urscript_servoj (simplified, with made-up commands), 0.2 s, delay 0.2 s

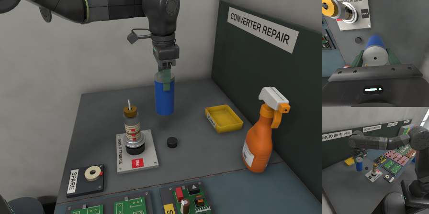R joints 3 44 51 0 85 35, 672 -100 1118, 0 0 -100, 62 79 0, 65. Torso joints 498. Base. Camera 212 -501 1434, 61 56 -56, 66 -75 -4
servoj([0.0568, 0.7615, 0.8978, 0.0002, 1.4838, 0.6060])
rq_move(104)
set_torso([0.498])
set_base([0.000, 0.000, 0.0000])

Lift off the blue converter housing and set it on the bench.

servoj([0.0556, 0.8040, 0.9967, 0.0002, 1.3398, 0.6069])
rq_move(124)
